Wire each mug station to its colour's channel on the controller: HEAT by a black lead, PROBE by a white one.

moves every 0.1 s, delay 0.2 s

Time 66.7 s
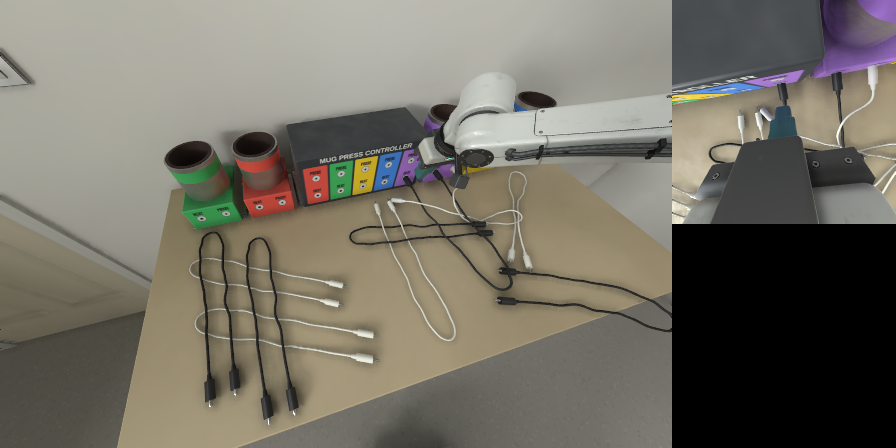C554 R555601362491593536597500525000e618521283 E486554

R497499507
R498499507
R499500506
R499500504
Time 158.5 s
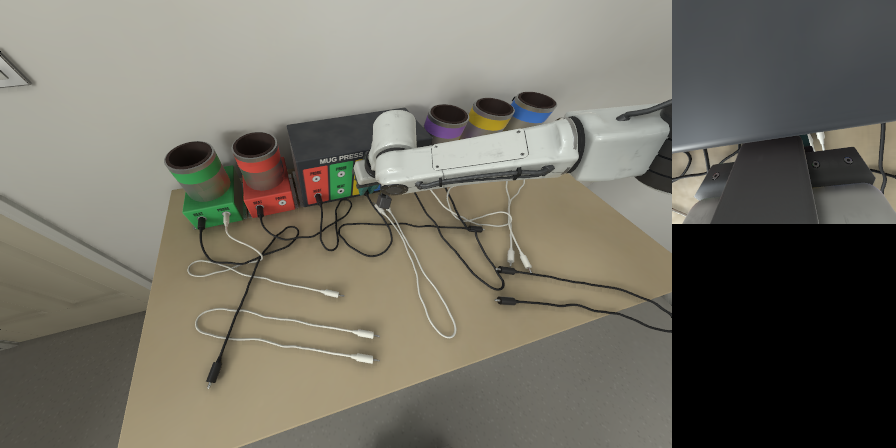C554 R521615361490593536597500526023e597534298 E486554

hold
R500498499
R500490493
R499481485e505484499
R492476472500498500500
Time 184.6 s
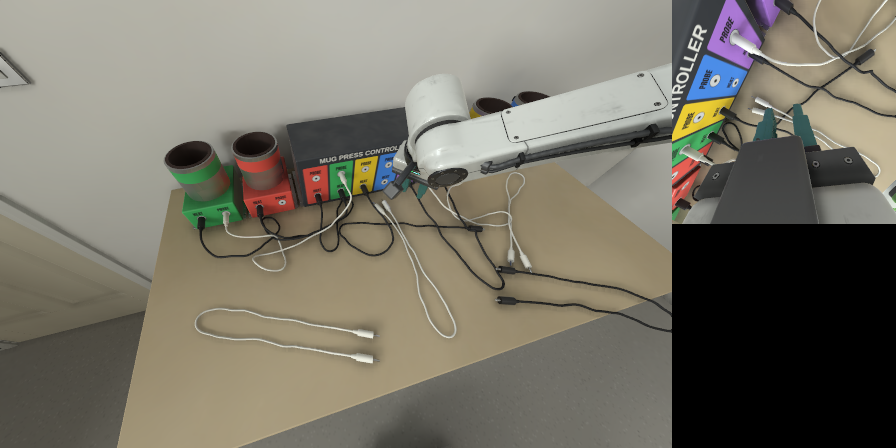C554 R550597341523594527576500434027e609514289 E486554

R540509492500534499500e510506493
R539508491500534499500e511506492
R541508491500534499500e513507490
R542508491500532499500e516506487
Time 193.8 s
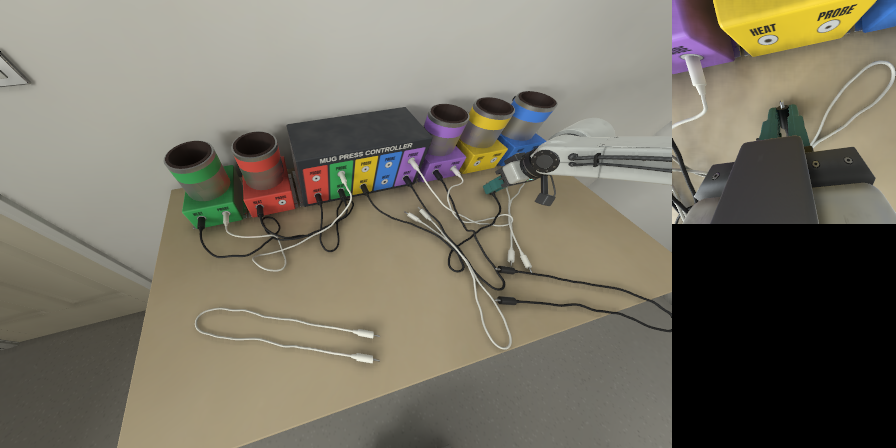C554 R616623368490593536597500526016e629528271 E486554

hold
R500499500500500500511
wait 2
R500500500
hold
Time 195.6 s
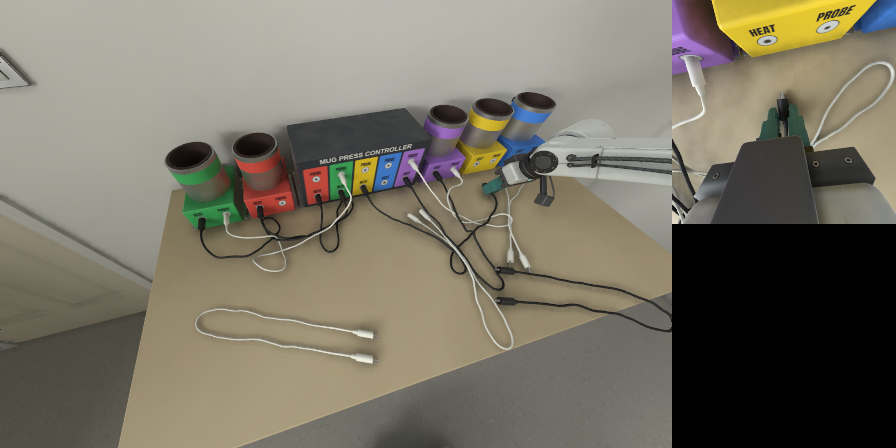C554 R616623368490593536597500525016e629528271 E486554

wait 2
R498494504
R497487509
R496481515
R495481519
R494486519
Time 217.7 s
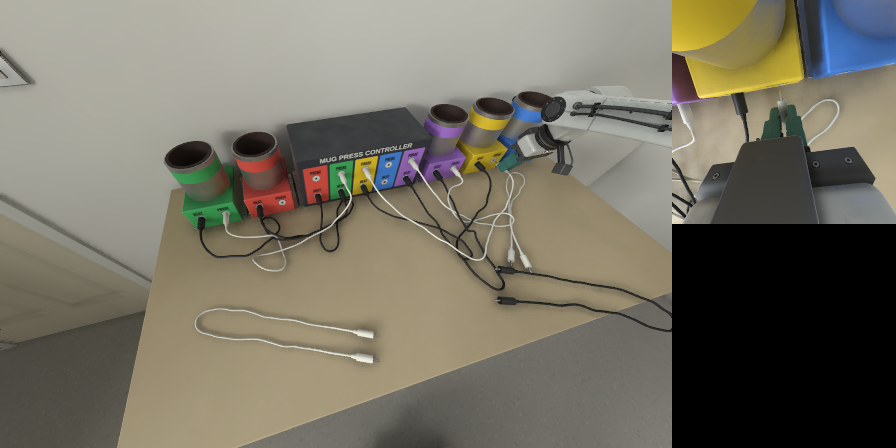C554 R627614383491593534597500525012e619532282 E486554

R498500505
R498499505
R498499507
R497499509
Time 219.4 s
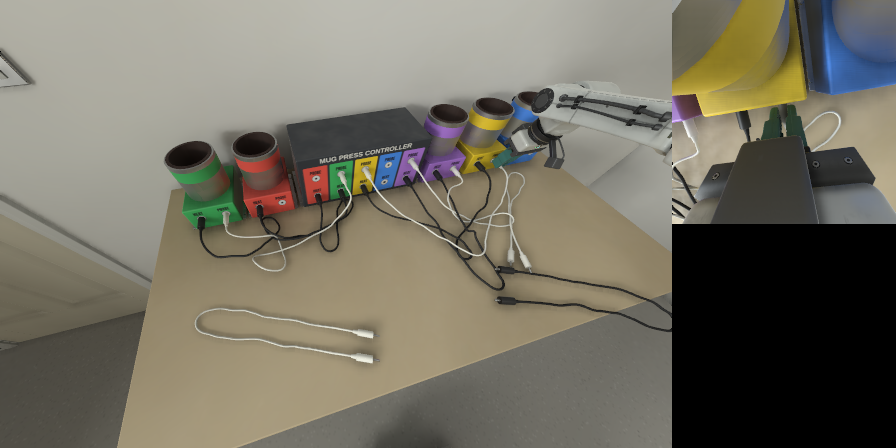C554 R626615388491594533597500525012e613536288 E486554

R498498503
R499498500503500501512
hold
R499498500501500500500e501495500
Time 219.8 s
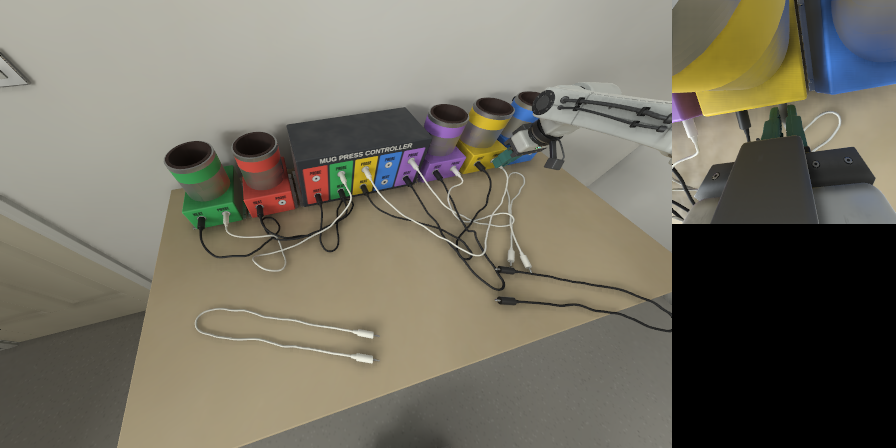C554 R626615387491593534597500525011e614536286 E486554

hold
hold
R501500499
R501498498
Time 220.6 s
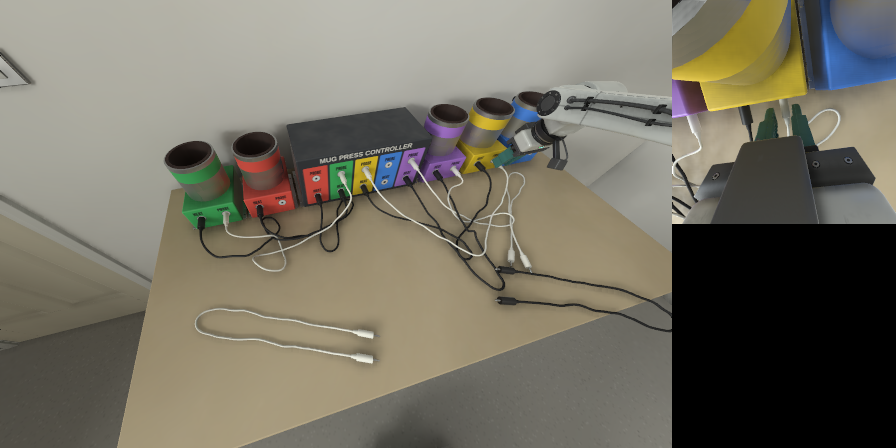C554 R626610385491593535597500525024e619530283 E486554

R486485447500490501500e533465455
R481495440500484501500e530475454
R479501439500479501500e526484455
R479501441500475500500
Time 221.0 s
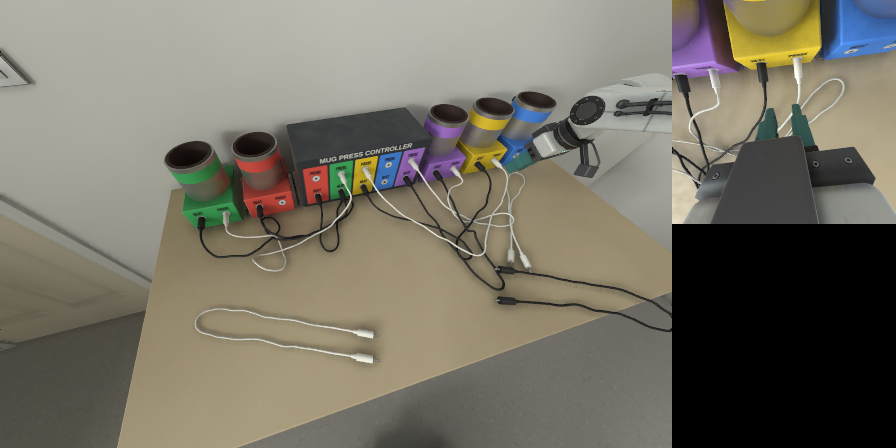C554 R621604364487593534593500537028e632516265 E486554

R479501442499472500500
R479502442499471501500
R479501442500471501500e513499464
R479501442500472501500e511498464
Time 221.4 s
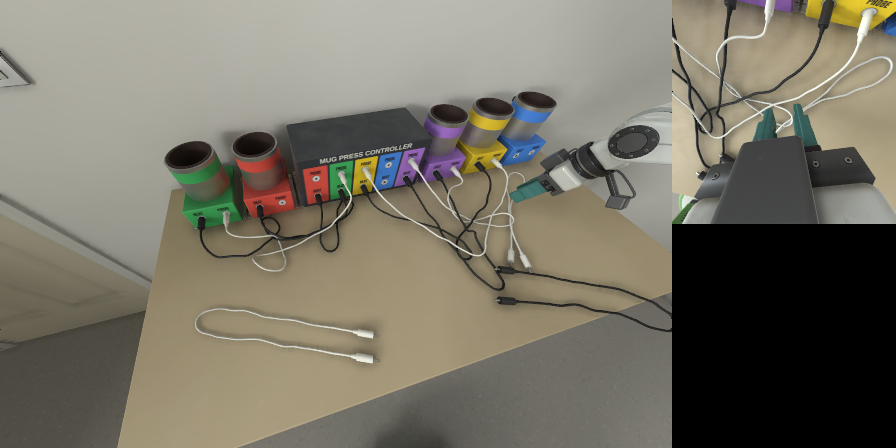C554 R612605340475593527573500569028e640514247 E486554

R479501442500472501500e509499466
R479502443500471501500e507499469
R479502442499472500500e505497471
R479501441499474500500e504496470
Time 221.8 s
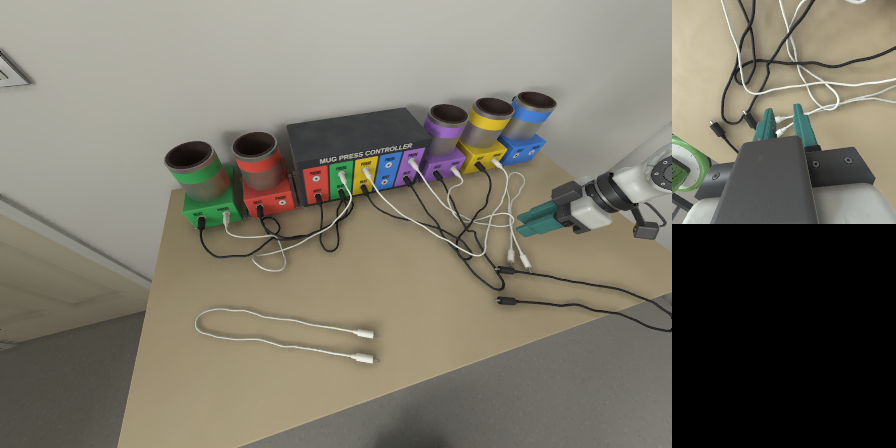C554 R603606316466593516540499592028e644513233 E486554

R480502443500480501500e503496468
R482504447500486501500e501495471
R486507459499492501500
R490509473499496500500
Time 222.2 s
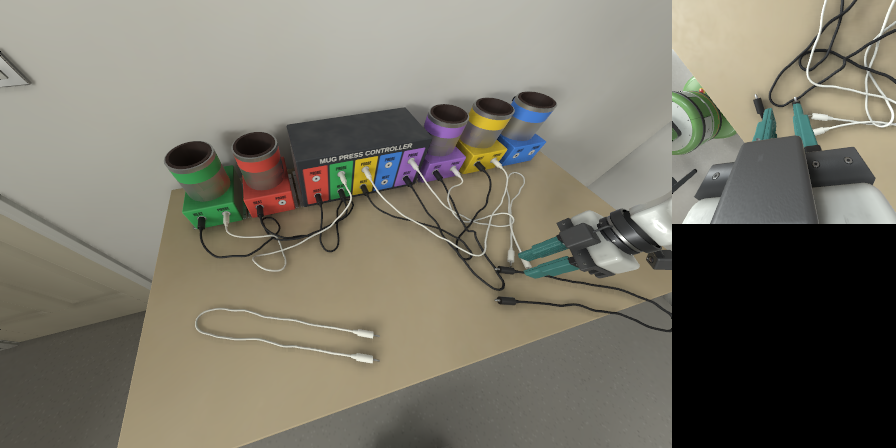C554 R595607293463593505512499599028e645510220 E486554

R495507487
hold
hold
R500500500
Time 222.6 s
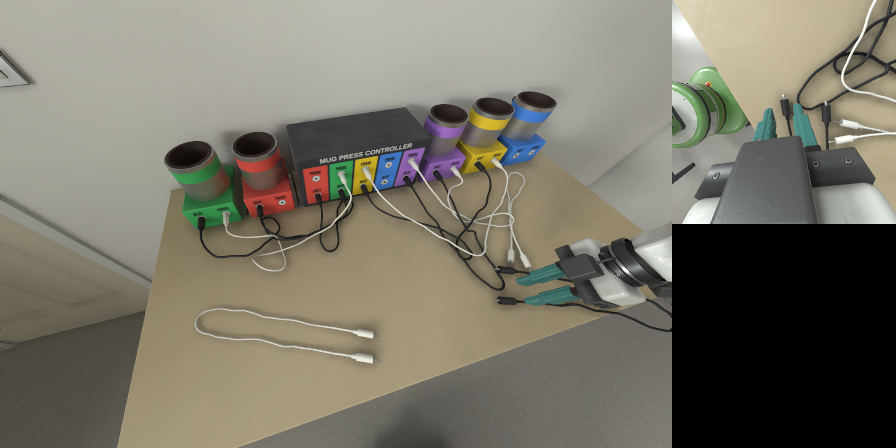C554 R592609285463593503509500600028e645511216 E486554

hold
R500505500
R500514500
R499522500
R499526500500499500500
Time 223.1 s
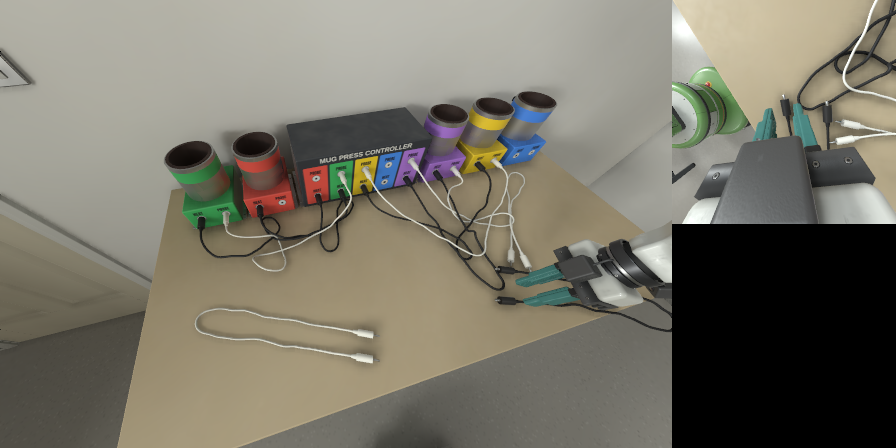C554 R592612286463593503509500600028e645513217 E486554

R500525500e502519506
R500520500e501513506
R500512500
hold
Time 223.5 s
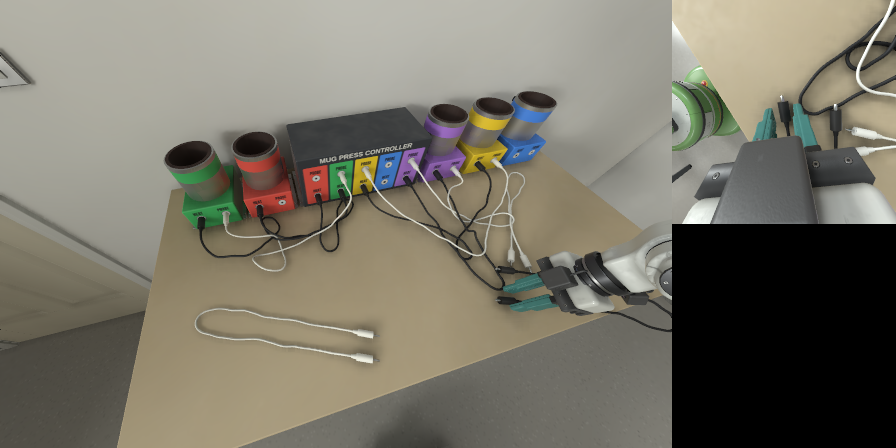C554 R592622285463593503508500600028e646521219 E486554

R500501500
R500500500500500500473
hold
hold
hold
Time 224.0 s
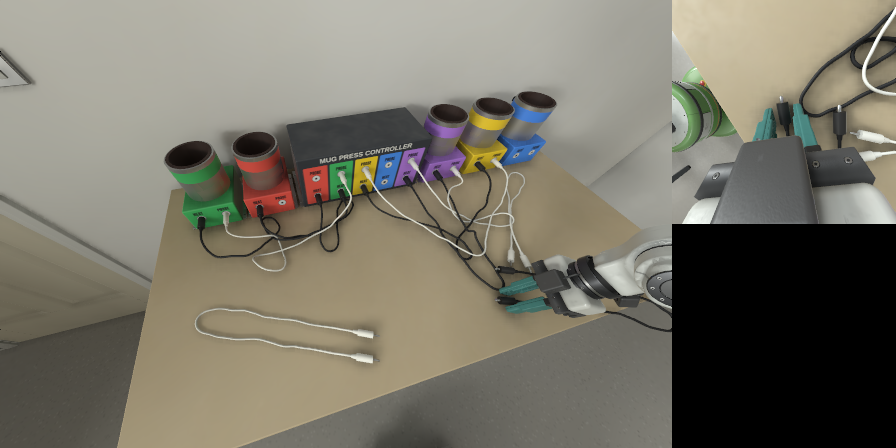C554 R592623286463593503508500600028e646521219 E486554

hold
hold
hold
hold
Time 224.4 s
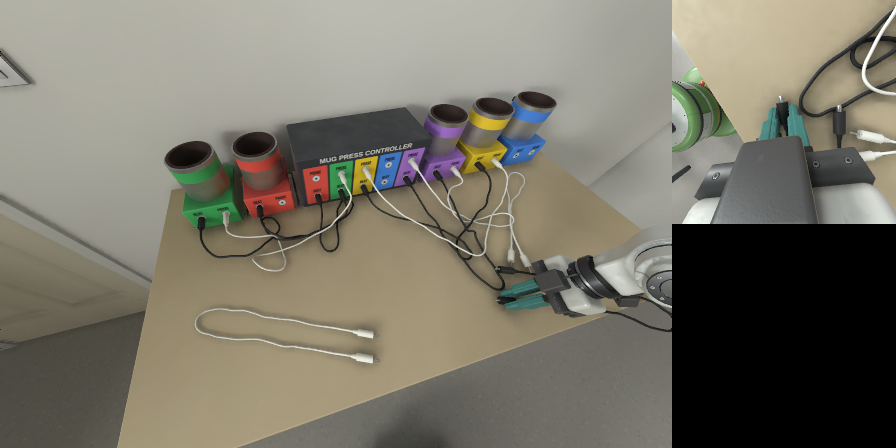C554 R592623286463593503508500600015e646521219 E486554

R494489502
R487478507
R475471515
R464471523
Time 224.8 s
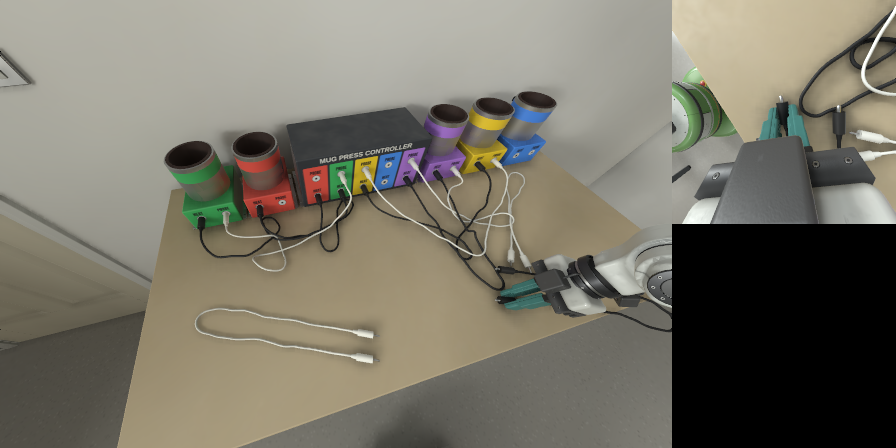C554 R591620286463593503508500600015e646519220 E486554

R456475532500502500500e493493543
R452480537501506501500e489498550
R452485538501514501500e489505546
R454488537501523500500
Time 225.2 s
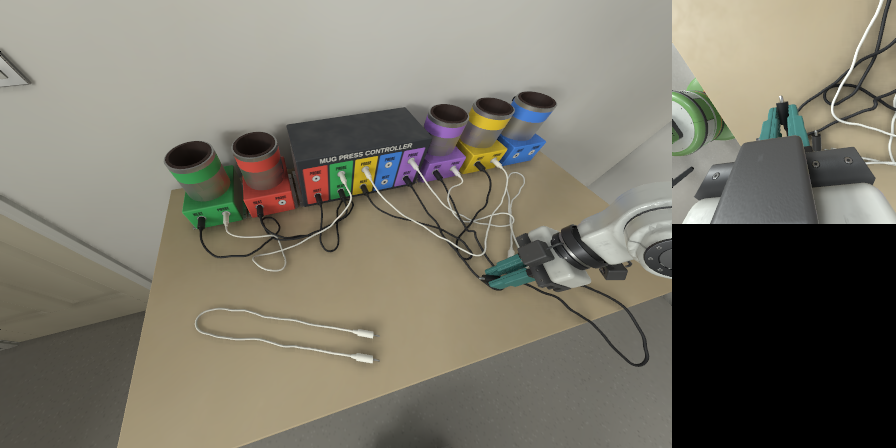C554 R575609297463593503510500600015e643515237 E486554

R458491535500529500500
R461493534500532501500
R466495536501533501500
R469498538501533500500
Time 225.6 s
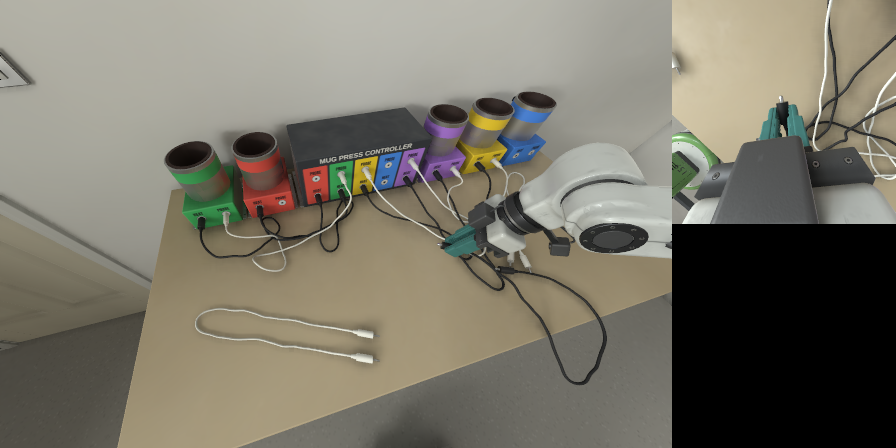C554 R557605312466593515542500591015e639523253 E486554

R474502542500534500500
R479506545500533500500e472528540
R486511547500532500500e470525537
R489514549501530500500e469522534
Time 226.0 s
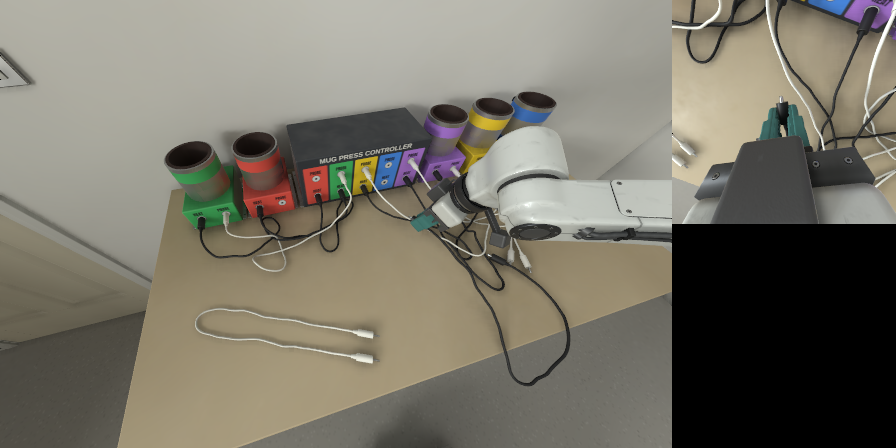C554 R545605329477593529579500562015e629536270 E486554

R490517550501523500500
R490518548500514500500
R492516539500507500500
R494511527
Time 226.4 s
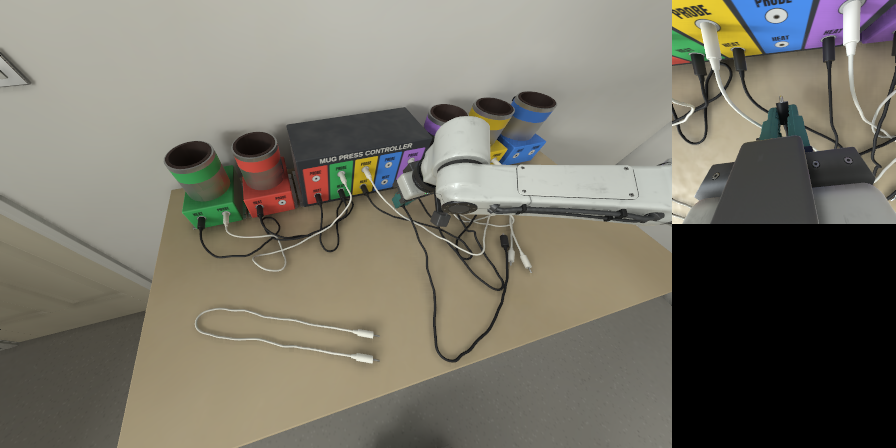C554 R540611350489593536596500529015e616544283 E486554

R498506514
hold
hold
hold
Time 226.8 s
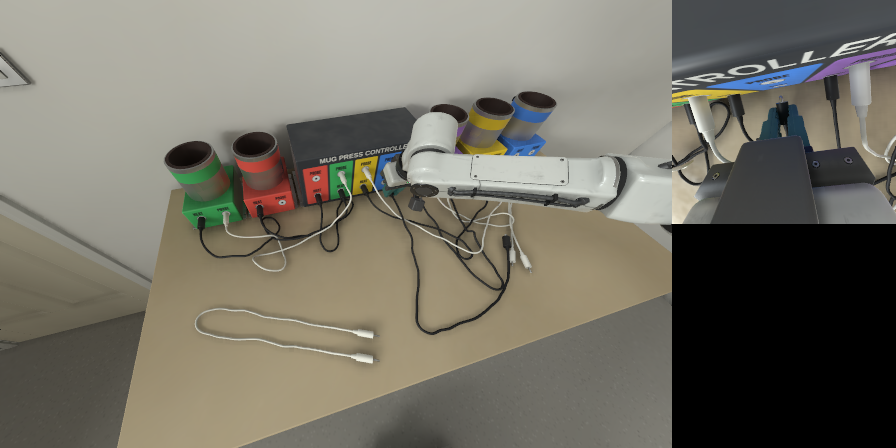C554 R538615360491593536597500525015e611547287 E486554

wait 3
R501499500
Re500496501
hold
hold
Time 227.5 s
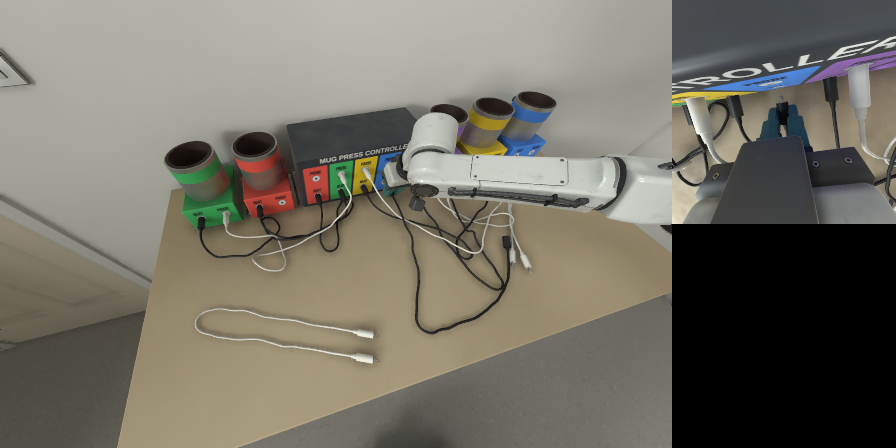C554 R539615360491593536597500525015e611546287 E486554

hold
R499500503
R498500505
R498500506
R498499505
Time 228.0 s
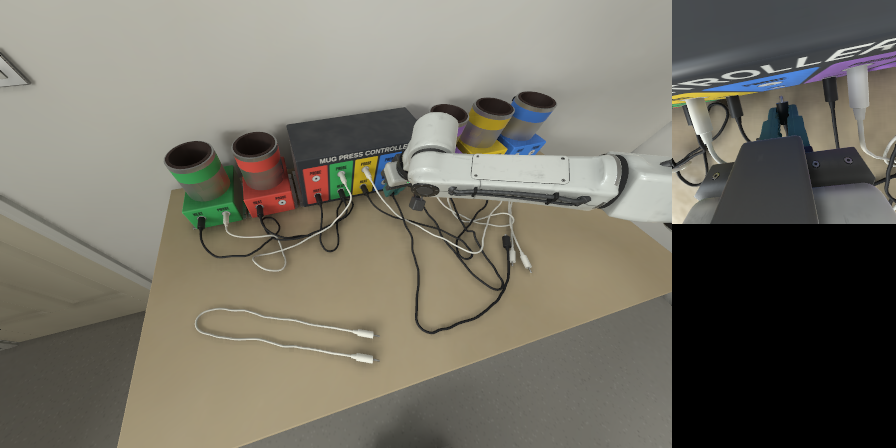C554 R538615360491593536597500525015e611546288 E486554

R498499505
R498500505
R498500506
R498500507
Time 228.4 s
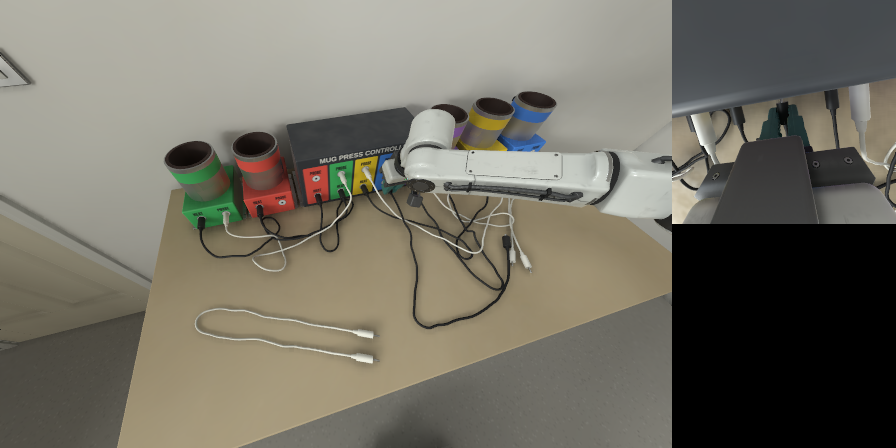C554 R538615363491593536597500525015e609546289 E486554

R498499509
R498500511
R497500513
R497500512
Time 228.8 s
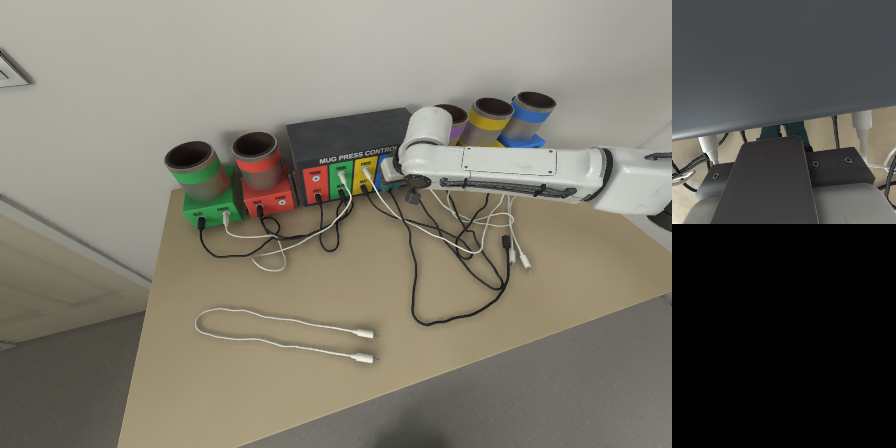C554 R537615364491593535597500525015e608546290 E486554

hold
hold
hold
hold
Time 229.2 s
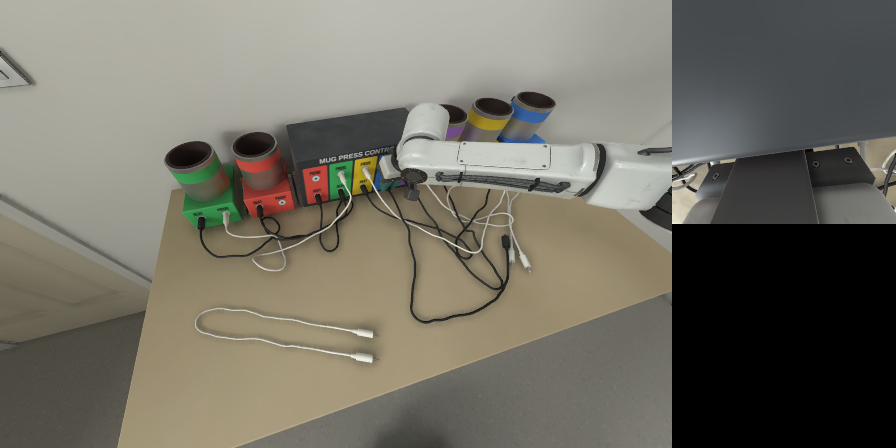C554 R537616365491594533597500526015e606545291 E486554

R498499507
R499499504
hold
hold
R499499502
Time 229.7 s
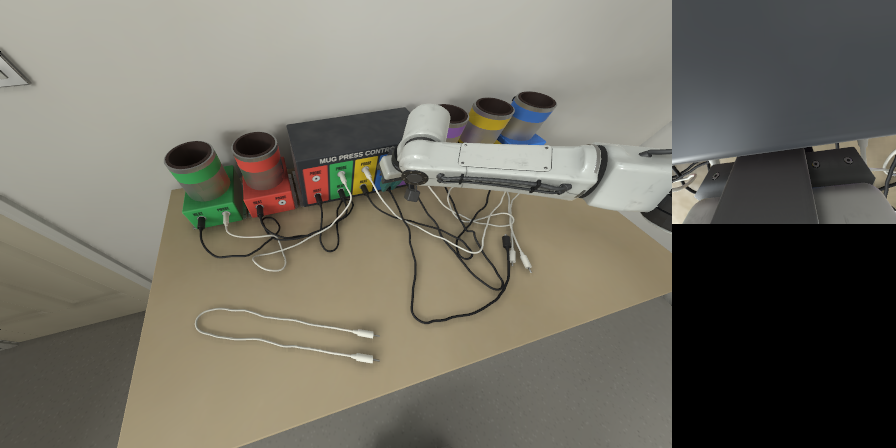C554 R537616365491593535597500525015e607546290 E486554

R500499500502500501512e503499498
hold
hold
hold
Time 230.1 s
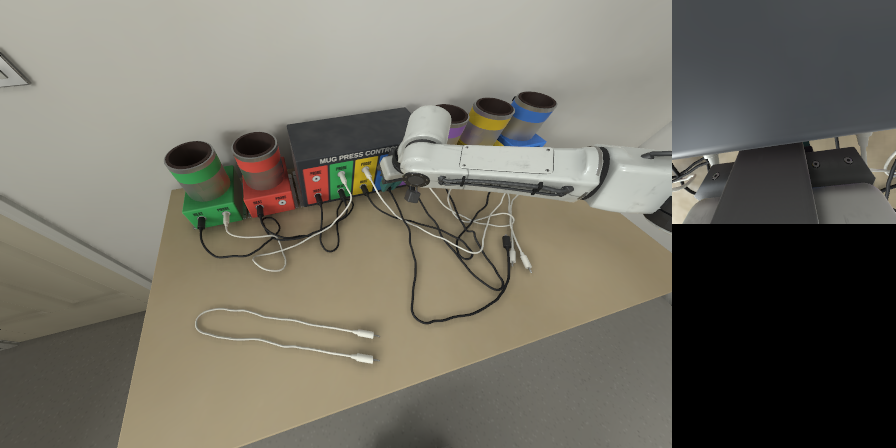C554 R537616365491593536597500525015e608545290 E486554

hold
R500500499
R500499498
R501490492
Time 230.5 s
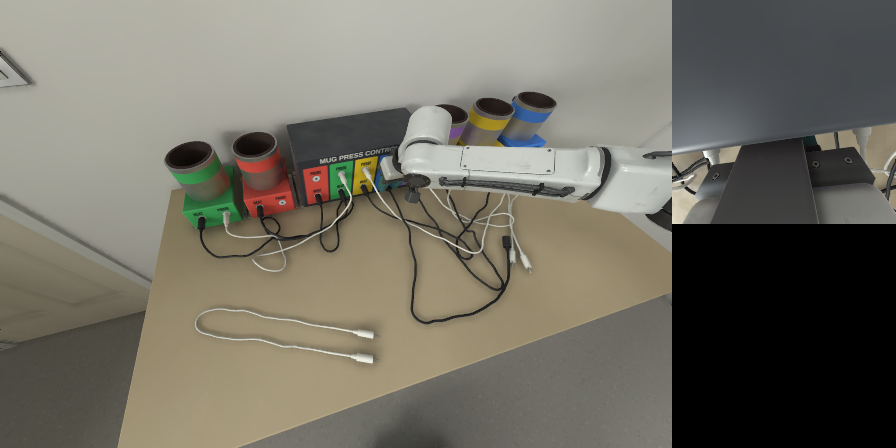C554 R537615365490593536597500525027e608546290 E486554

R502480484
R501471471500503500500
R499469458500508500500e516484490
R496472449500516500500e512489492
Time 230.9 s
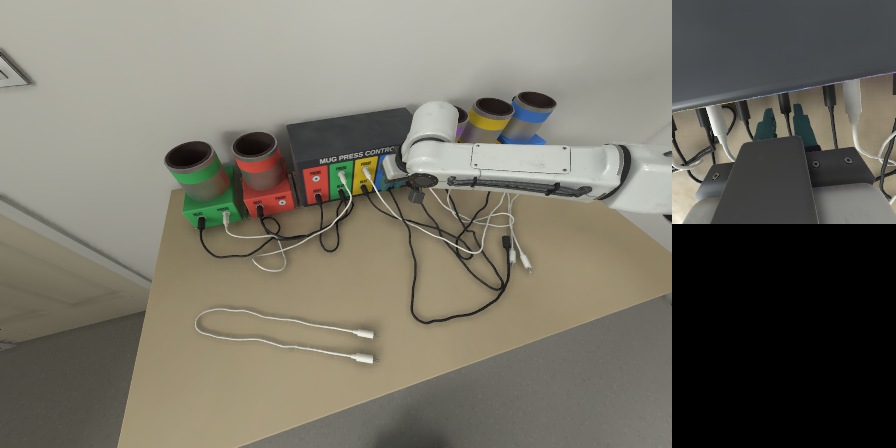C554 R537608358491593537597500524027e612543287 E486554

R493477445500523500500e503495498
R488483443500526500500e494501505
R482488445500527499500e483505514
R472498457499524500500e467511523
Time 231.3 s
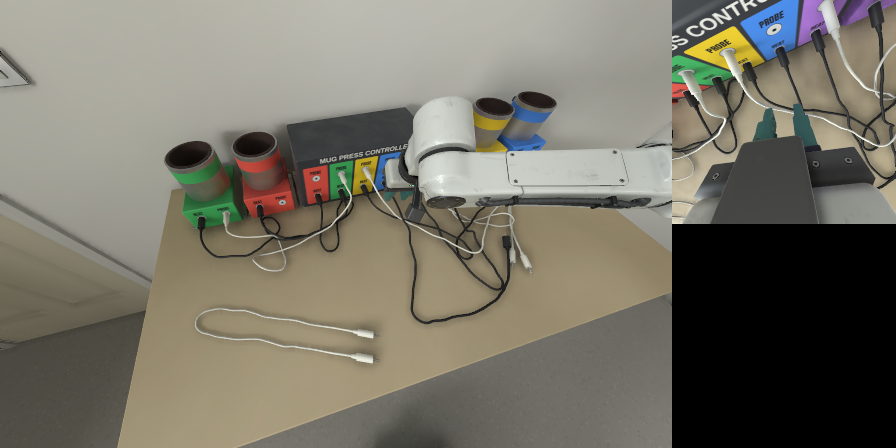C554 R534598336501592538600500496027e614540286 E486554

R464508472499520500500e458515527
R468515486499513500500e461515522
R478517494500506499500
R490511498
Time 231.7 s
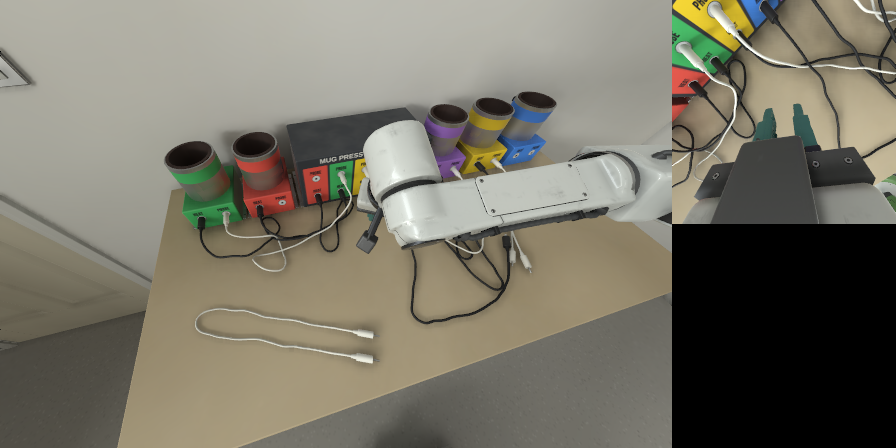C554 R522600323512593536595500468027e600545295 E486554

hold
hold
hold
B500498500
B498494500
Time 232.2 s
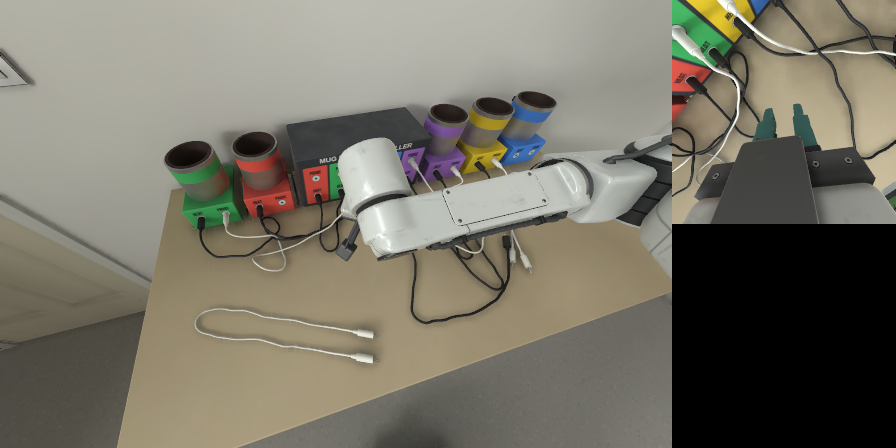C554 R519603323513592536594500467027e597547296 E486554

B496487500
B495479500
B494472501
B492466501
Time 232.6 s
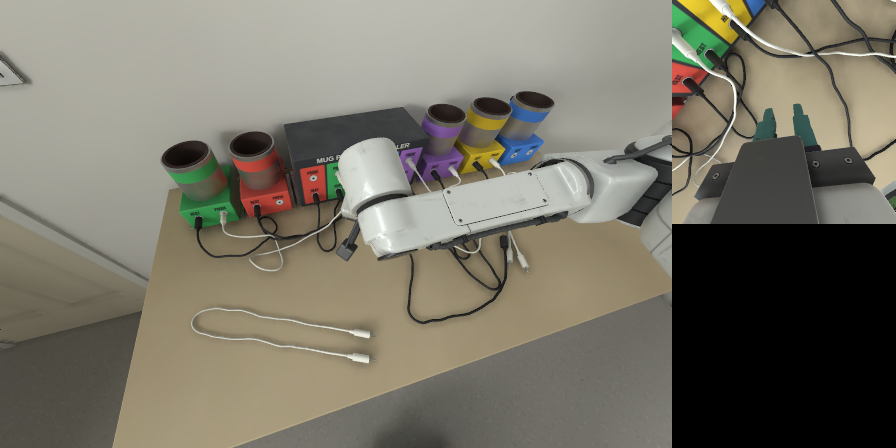C554 R519603323513592536594500467027e599547297 E486554

B490461501
B489457501
B488453501
B487449501
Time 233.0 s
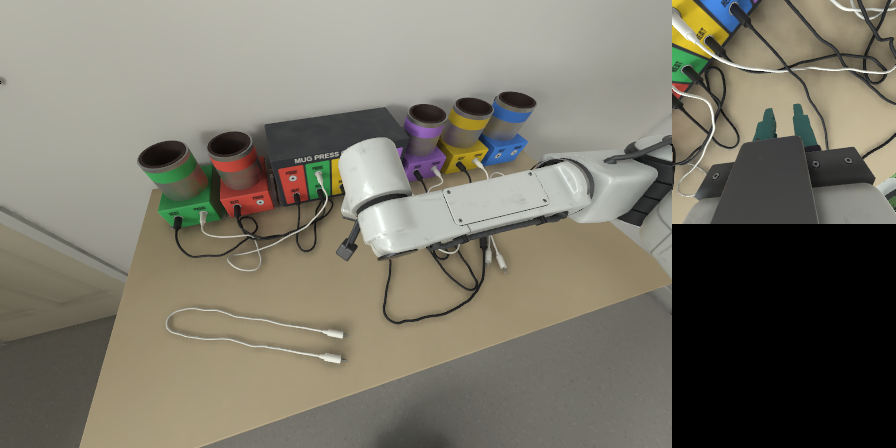C554 R519603323513592536594500467027e600547296 E486554

B487447501
B487446501
B486446501
B486447501
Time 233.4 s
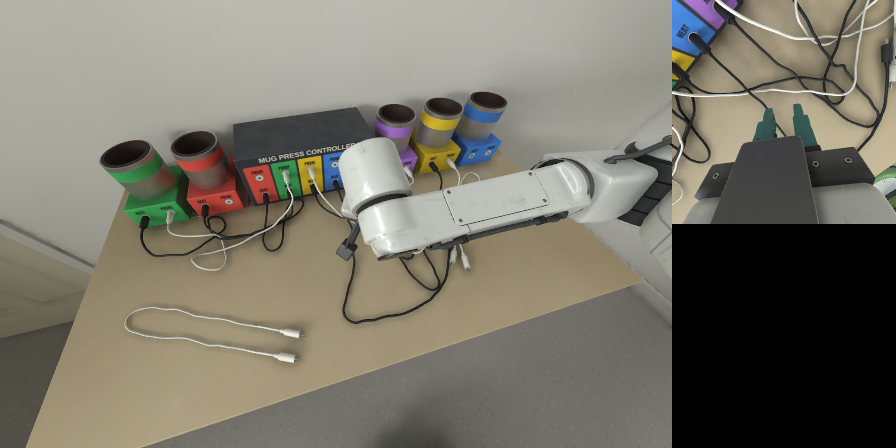C554 R519603323513592536594500467027e600547296 E486554

B487449501
B488452501
B489455501
B490460501
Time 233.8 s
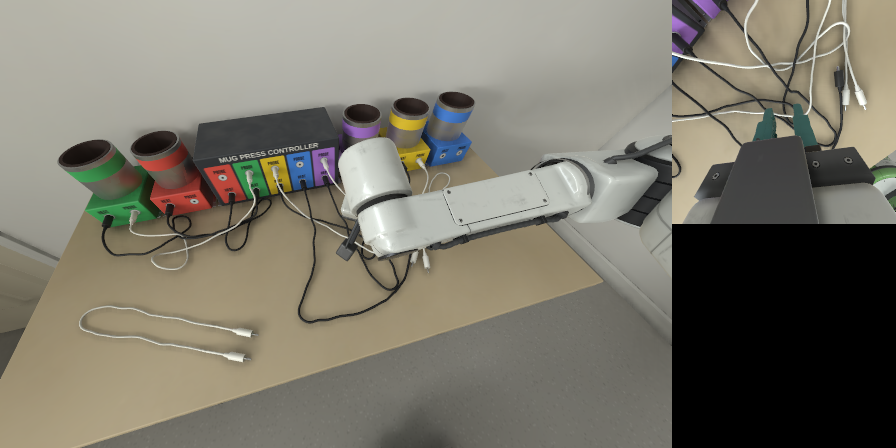C554 R519603323513592536594500467027e600547296 E486554

B491465501
B493471500
B495478500
B496485500
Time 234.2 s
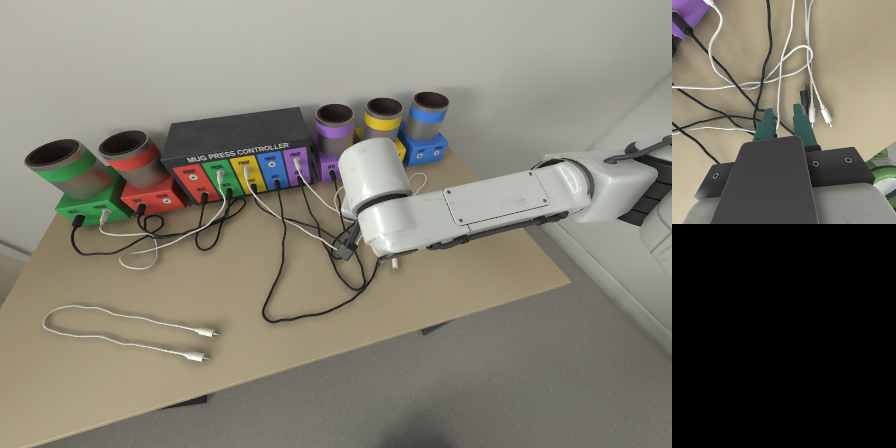C554 R519603323513592536594500467027e599547296 E486554

B498492500
hold
hold
hold
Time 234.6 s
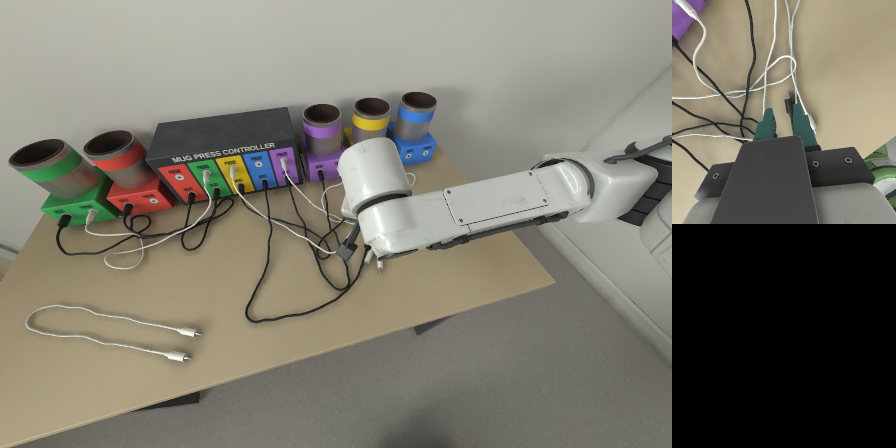C554 R519603323513592536594500467027e597547296 E486554

hold
hold
R502508499500500500496
R503518498
R504526498500499500500
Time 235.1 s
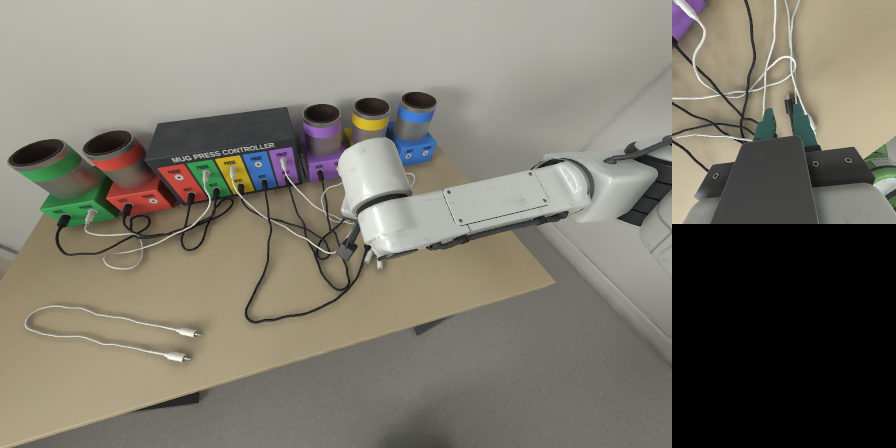C554 R519604323513592536594500467027e597547296 E486554

R503528499
R502527500e502511496
R501523500
R500517500
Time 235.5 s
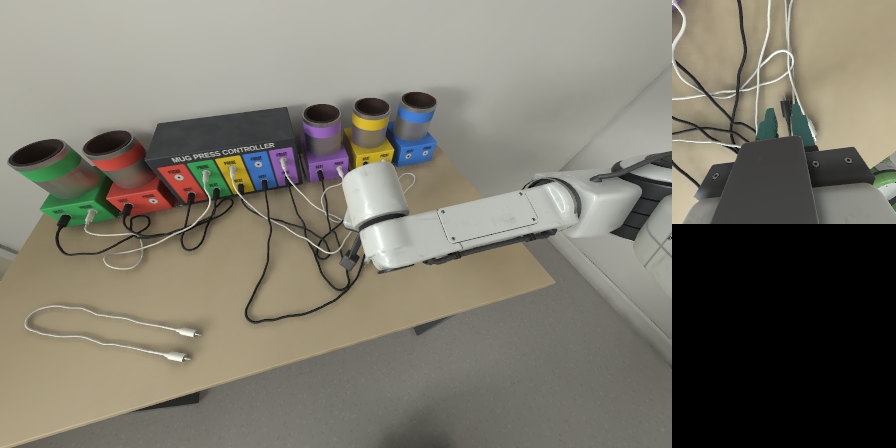C554 R520614322513593536595500467023e598553294 E486554

R500511500
R497505500
R494502501
R492500502
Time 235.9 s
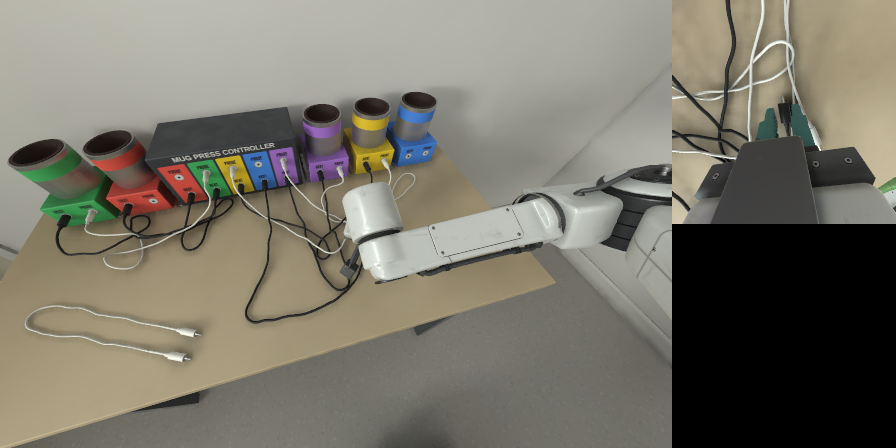C554 R521621322513592536595500467023e598556293 E486554

R492500502
R495502501
R498504499
R499505499
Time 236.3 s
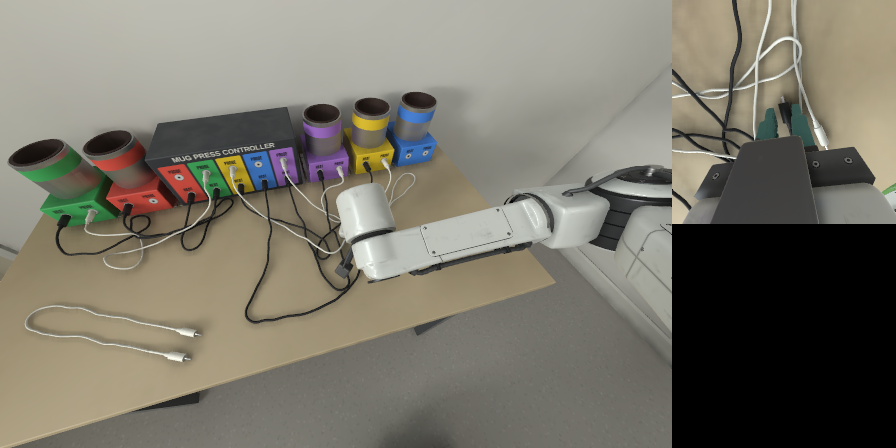C554 R518621323513593536595500467023e595557295 E486554

R499504499
R500502500
hold
hold
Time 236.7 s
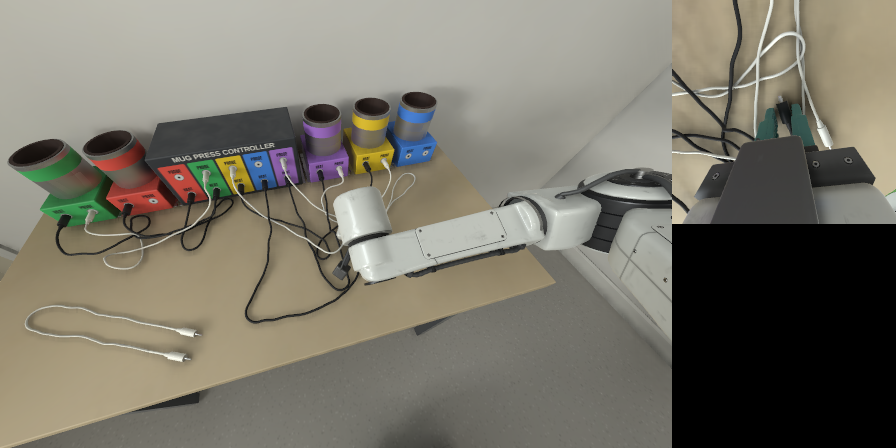C554 R517623323513593536595500467023e594558294 E486554

R500500500500500500477
hold
hold
hold
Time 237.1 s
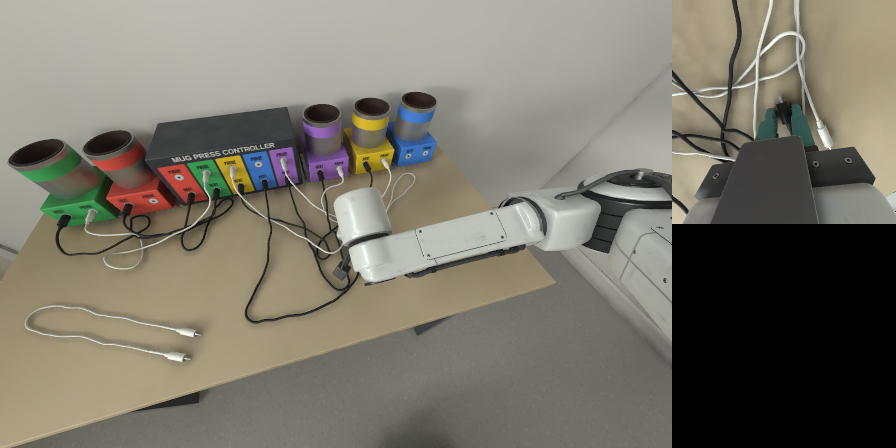C554 R517623323513593536595500467023e594558294 E486554

hold
hold
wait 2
R501488503e501490503
R503475509
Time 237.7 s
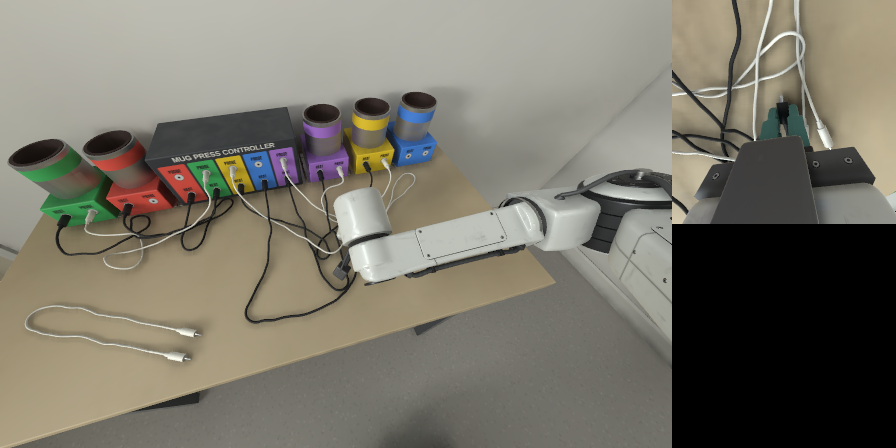C554 R517623323513592536595500467016e594558294 E486554

R510466522500498500500
R516464535500496500500
R524469547500492500500e521470496
R529478553500487500500e524472492
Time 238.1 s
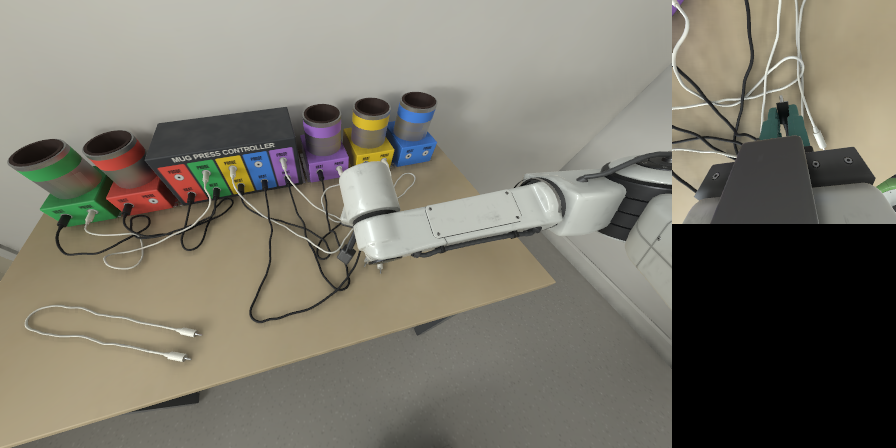C554 R521611332512593536595500470016e598549295 E486554

R536487554500483500500e527478487
R540493551500482501500e527485484
R545500547500481500500e525491483
R548505544500481500500e522492484
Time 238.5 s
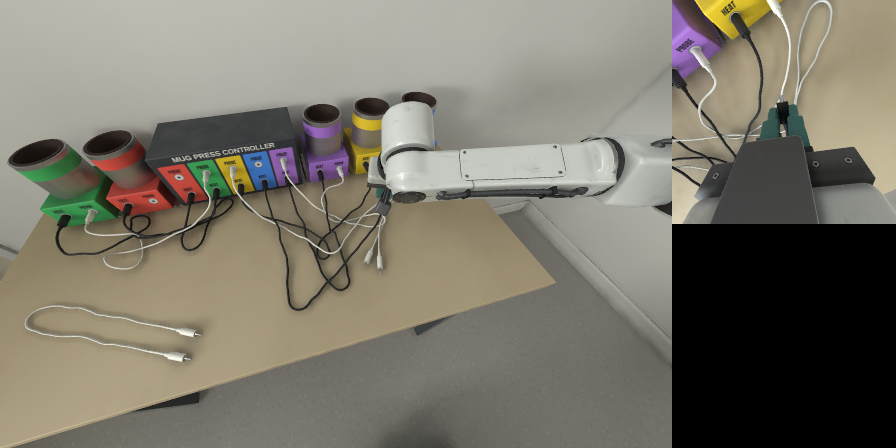C554 R535605353503593537600500492016e608540291 E486554

R548509543501482500500e515495489
R546512544501483500500
R536515545500487500500
R524517545500492500500
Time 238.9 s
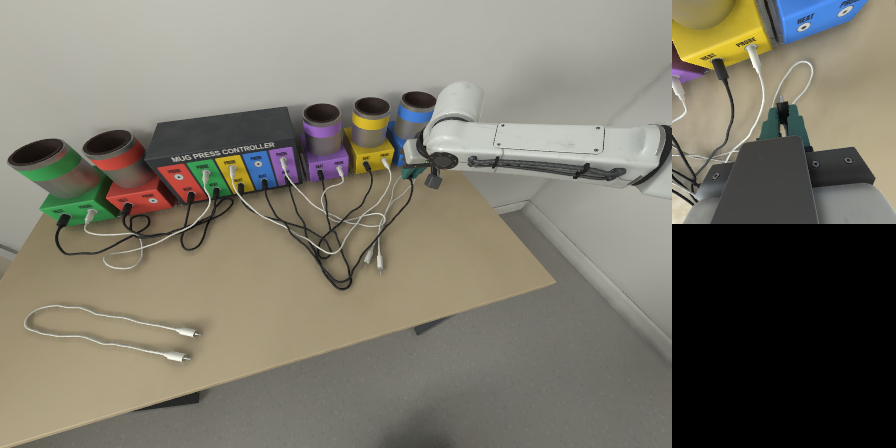C554 R555607372493593537598500517016e614538286 E486554

R510516538
R502512527e478506515
R498507514
hold
